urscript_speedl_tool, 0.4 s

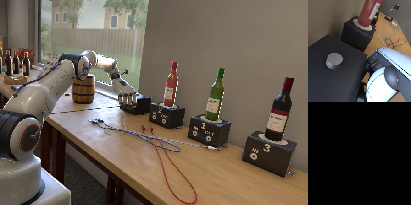R -116 319 1170, 13 98 13, 72 0 -69, 0, tips 22 54 154, 26 80 157, 9 64 89, -14 61 80, -31 59 72. Base. Camera 348, 3 21 98, 99 -13 0

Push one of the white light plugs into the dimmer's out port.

speedl(in_tool([0.005, 0.000, 0.000, 0.00, 0.00, 0.00]), a=5)
rq_move(255)
set_thumb([0.000, 0.000, 0.000])
set_index([0.000, 0.000, 0.000])
set_middle([0.000, 0.000, 0.000])
set_ring([0.000, 0.000, 0.000])
set_little([0.000, 0.000, 0.000])
set_base([0.000, 0.000, 0.000])
